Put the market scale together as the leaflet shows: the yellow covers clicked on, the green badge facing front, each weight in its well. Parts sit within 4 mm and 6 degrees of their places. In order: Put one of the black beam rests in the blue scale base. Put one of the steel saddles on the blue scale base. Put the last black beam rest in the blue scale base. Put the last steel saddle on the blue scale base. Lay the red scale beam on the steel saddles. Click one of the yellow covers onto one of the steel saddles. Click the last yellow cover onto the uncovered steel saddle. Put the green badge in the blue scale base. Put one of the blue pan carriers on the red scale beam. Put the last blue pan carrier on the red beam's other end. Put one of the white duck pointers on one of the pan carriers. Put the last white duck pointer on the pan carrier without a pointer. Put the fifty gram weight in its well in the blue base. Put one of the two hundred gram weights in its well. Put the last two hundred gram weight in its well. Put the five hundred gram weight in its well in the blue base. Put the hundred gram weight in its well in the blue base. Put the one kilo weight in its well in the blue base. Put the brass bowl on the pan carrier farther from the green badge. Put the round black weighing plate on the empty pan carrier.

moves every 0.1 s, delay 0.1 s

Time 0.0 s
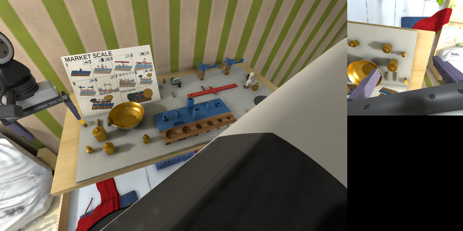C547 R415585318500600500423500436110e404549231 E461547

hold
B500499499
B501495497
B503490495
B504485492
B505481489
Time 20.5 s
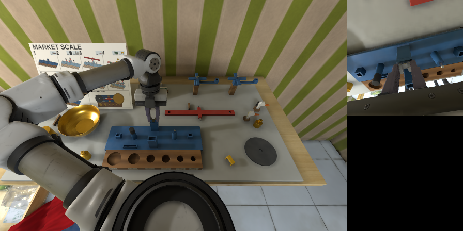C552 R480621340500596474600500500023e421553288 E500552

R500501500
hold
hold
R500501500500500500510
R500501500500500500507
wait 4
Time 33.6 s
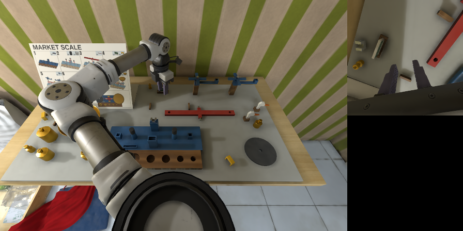C552 R486628397501600499553499415032e441568318 E500552

R487511556501519501500
R490511542501512501500
R493511528501507500500
R497508514
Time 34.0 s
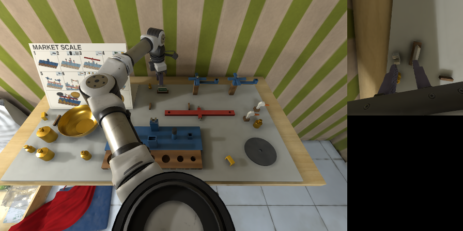C552 R482632413500600498537498407032e455571328 E500552

hold
hold
hold
hold
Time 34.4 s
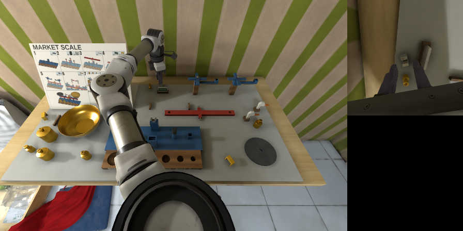C552 R481633415500600499535499406032e456572329 E500552

R500508501
R500516501500501500500
R500522501
R500520501
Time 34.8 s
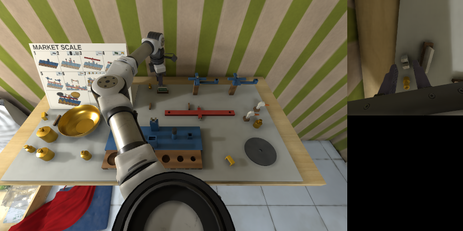C552 R481638416500600499535499406032e456574329 E500552

R501512500
hold
hold
R499500500500500500468
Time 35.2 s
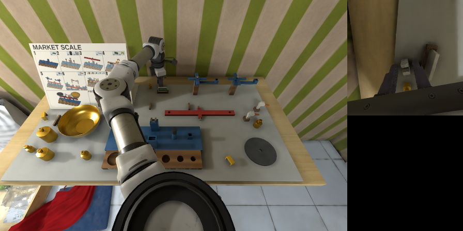C552 R481641416500600499535499406032e456576329 E500552

hold
hold
hold
hold
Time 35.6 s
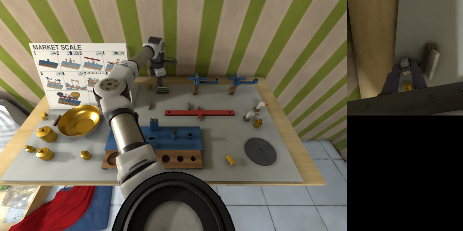C552 R481641416500600499535499406014e456576329 E500552

hold
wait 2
R501488498
R501474494
R502463481
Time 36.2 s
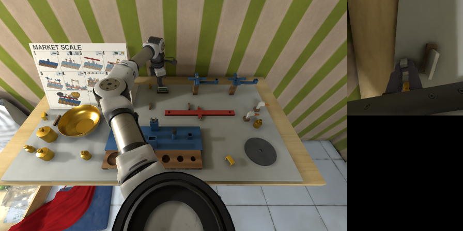C552 R482639415500600499535499406013e455573328 E500552

R503462466
R505467451e460485470
R506473442e459487465
R507479438
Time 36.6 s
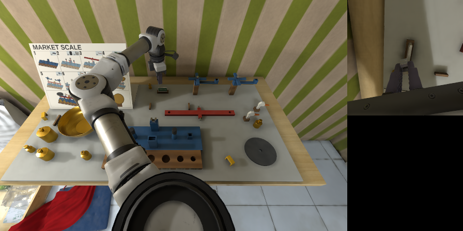C552 R483625401500600500535500406013e440567318 E500552

R507485439499500500500
R506495450
R504504465
R502506483
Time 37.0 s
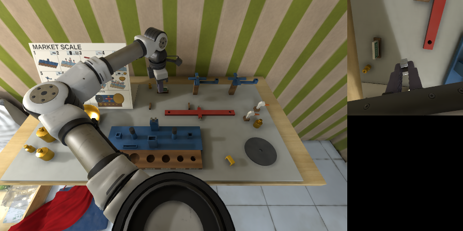C552 R486620379500600500534500406013e430563306 E500552

R501504494
hold
hold
hold
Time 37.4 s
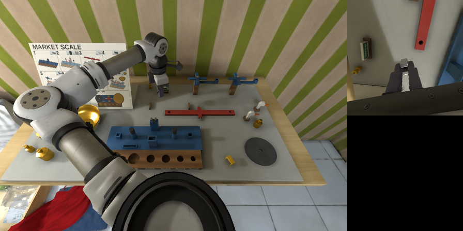C552 R486621376500600500535500406013e429564305 E500552

B500502500
B499507500
B497515500
B496523500
B495531499
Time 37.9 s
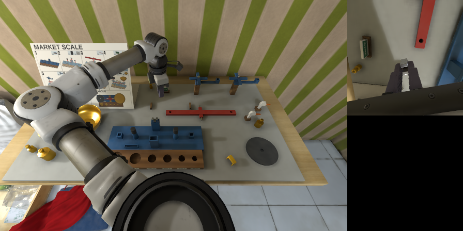C552 R486621376500600499535500406013e428564305 E500552

B494536499
B493540499
B493541500
B493542499
